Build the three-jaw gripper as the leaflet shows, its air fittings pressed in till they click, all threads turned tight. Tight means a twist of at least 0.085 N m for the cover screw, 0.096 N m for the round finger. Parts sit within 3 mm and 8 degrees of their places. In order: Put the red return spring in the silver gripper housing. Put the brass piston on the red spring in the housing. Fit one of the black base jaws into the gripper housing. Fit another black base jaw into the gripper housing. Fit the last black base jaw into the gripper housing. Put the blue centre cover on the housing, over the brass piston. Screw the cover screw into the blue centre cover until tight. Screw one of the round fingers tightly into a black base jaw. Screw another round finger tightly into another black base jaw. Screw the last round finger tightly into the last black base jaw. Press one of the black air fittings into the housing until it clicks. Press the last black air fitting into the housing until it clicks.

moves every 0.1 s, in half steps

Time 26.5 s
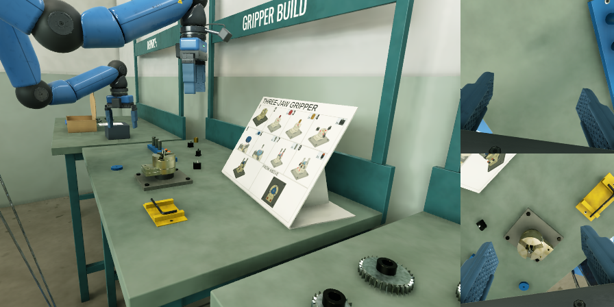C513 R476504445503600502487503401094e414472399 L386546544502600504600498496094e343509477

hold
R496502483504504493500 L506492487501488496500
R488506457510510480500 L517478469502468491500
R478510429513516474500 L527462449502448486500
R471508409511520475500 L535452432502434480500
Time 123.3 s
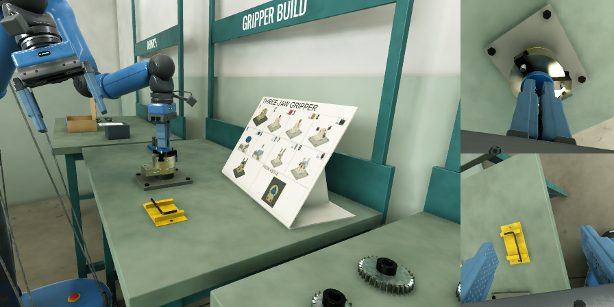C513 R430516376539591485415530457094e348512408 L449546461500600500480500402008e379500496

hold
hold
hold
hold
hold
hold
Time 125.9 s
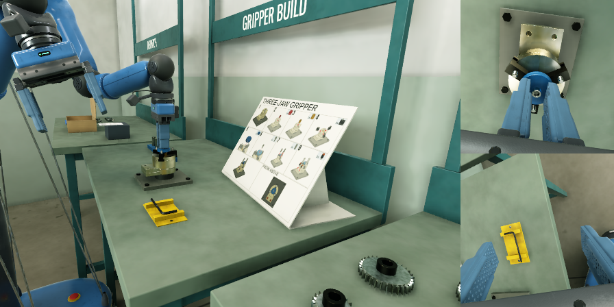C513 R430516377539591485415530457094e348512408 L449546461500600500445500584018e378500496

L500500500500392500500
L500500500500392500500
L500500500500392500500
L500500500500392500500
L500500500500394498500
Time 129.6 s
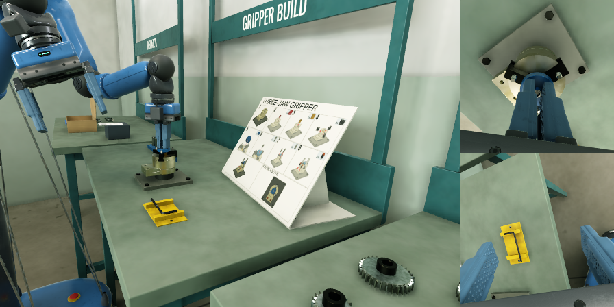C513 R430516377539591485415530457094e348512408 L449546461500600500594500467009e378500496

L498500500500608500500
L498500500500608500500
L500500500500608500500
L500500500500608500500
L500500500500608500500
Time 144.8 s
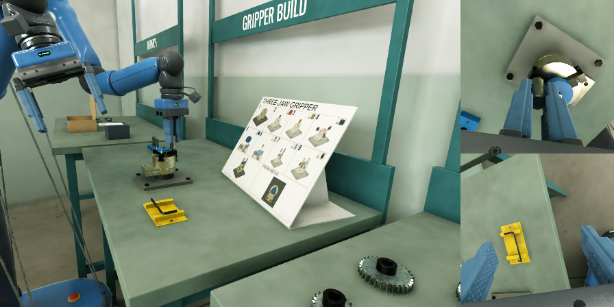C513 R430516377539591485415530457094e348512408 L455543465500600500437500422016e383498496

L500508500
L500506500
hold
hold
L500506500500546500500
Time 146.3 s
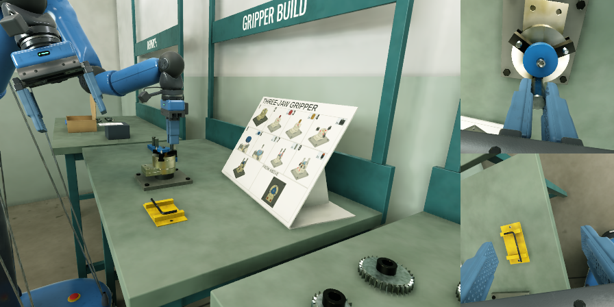C513 R430516377539591485415530457094e348512408 L456543465500600500462500592016e383498496

L498508500500608500500
L498508500500610500500
L498508500500610500500
L498508500502608500500
L498508500502608500500
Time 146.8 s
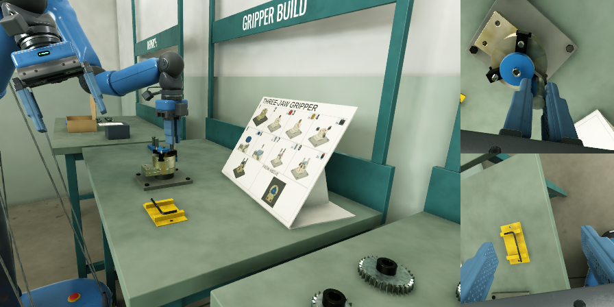C513 R430516377539591485415530457094e348512408 L456543464501600500559499581016e383498496

L498508500500610500500
L498508500500610502500
L498508500502610500500
L498508500500610500500
L498508500500608500500
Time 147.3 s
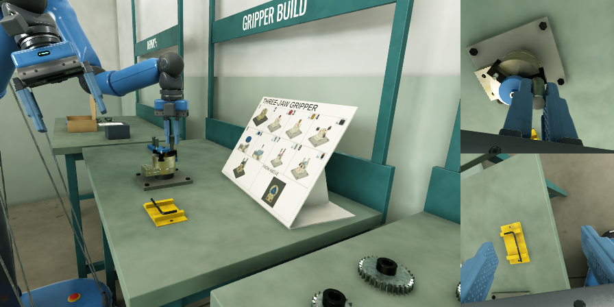C513 R430516377539591485415530456094e348512408 L455543464500600500600500491016e383498496

L498508500500608500500
L498508500500610500500
L500508500500610500500
L500508500500610500500
L500508500500608500500
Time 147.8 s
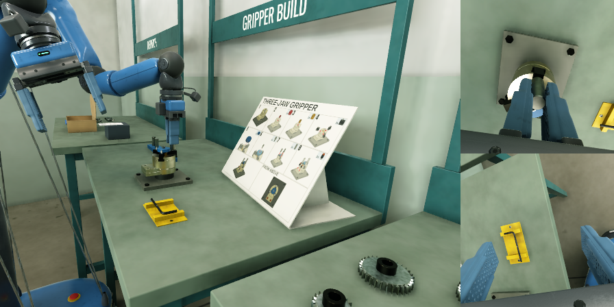C513 R430516377539591485415530457094e348512408 L455543464500600500544500410016e383498496

L500508500500608500500
L500508500500602500510
L500508500500568500509
L500508500500528500500
hold
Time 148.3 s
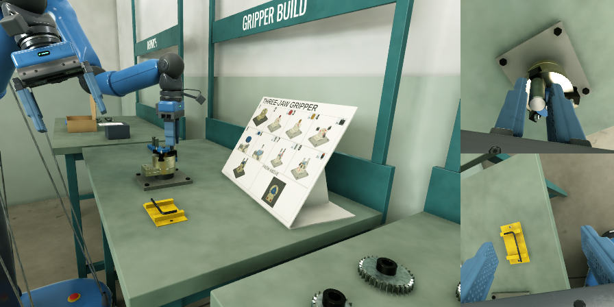C513 R430516377539591485415530457094e348512408 L455545465500600500485500401025e383498496

hold
hold
hold
hold
hold
hold
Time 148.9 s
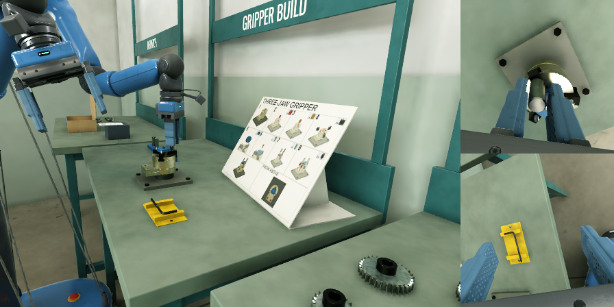C513 R430516377539591485415530457094e348512408 L455545465500600500485500401025e383498496

L500500500500454500500
L498500500500408500500
L498498500500392500500
L500498500500392500500
L500498500500390500500
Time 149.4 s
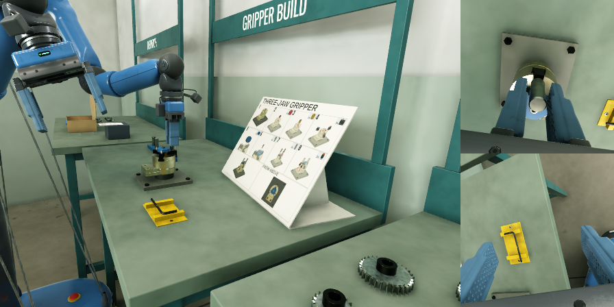C513 R430516377539591485415530457094e348512408 L455544464500600500557500418025e383498496

L500500500500390500500
L500500500500392500500
L500500500500390500500
L500498500500390500500
L500498500500392500500
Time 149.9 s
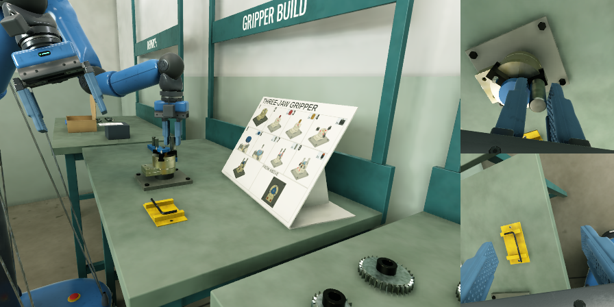C513 R430516376539591485415530457094e348512408 L455544464500600500600500508025e383498496

L500500500500392500500
L500500500500390500500
L500500500500390500500
L500498500500390500500
L500498500500390500500
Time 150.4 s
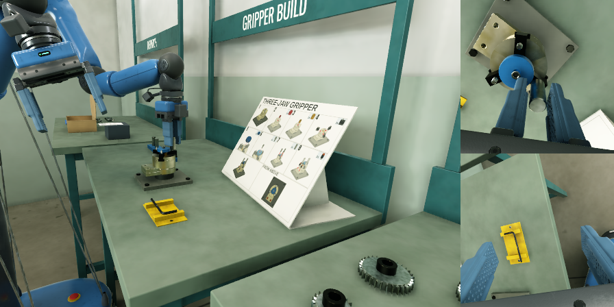C513 R430516376539591485415530457094e348512408 L455544464500600500544500590025e383498496

L500498500500392500500
L500500500500392500500
L500500500500390500500
L500498500500390500500
L500498502500390500500
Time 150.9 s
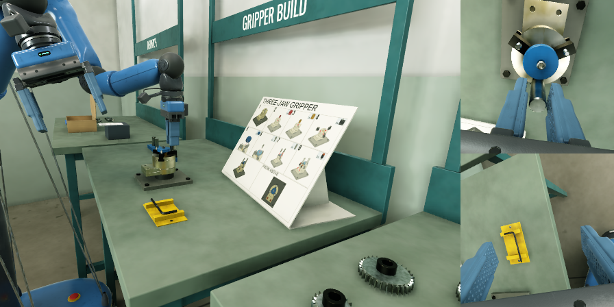C513 R430516376539591485415530457094e348512408 L455544464500600500444500583025e383498496

L500500502500392500500
L500500500500392500500
L500498500500390500500
L498498500500390498500
L498500500500390498500
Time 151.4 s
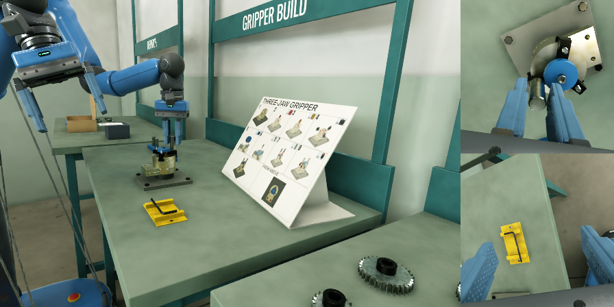C513 R430516377539591485415530457094e348512408 L455544465500600500400500494025e383498496

L498500500500398500475
L500498500500434500500
L500498500500474500500
L500500500
hold
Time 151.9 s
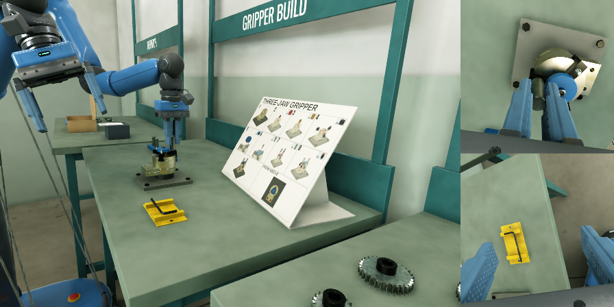C513 R430516377539591485415530457094e348512408 L455544465500600500416500446016e383498496

hold
hold
hold
L500500500500546500500
L500500500500592500500
L500500500500608500500
